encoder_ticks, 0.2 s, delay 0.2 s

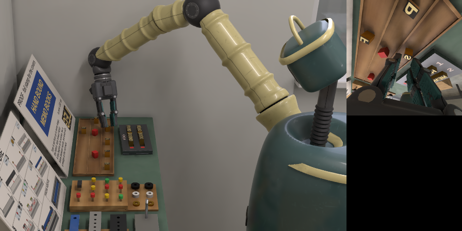R joints 138 22 -15 81 9 -77 27, 733 -486 53, -26 39 -88, -83 -56 -1, 24. Torso joints 444. Base. Camera 214 1326 997, 14 -89 -43, -98 -18 5
3614,2298,1881,2972,2151,1176,2357,24,444,0,0,2048

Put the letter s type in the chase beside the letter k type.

3610,2299,1883,2970,2149,1177,2352,0,444,0,0,2048
